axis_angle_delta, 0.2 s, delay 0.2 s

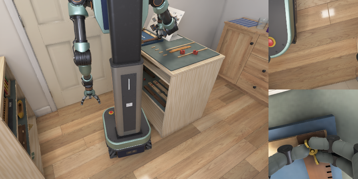R 490 -471 843, 1 0 -100, -100 -9 -1, 3, tips 0 -14 129, 12 3 129, -12 10 132. L 80 286 489, 0 6 -100, 3 100 6, 126, tips 0 75 145, 12 -74 147, -12 -74 147. Base. Camera -1036 195 1480, 75 -20 -62, -26 -97 0

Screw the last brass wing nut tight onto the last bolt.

right position: 0.0 0.1 0.0; rotation: -0.11 0.44 -0.89 0.3; gripper: 1.5; thumb: 0.0 -0.7 0.0; index: 0.0 1.0 0.0; middle: 0.0 0.7 -0.1
left position: 0.0 0.0 0.0
base: 0.0 0.0 0.0
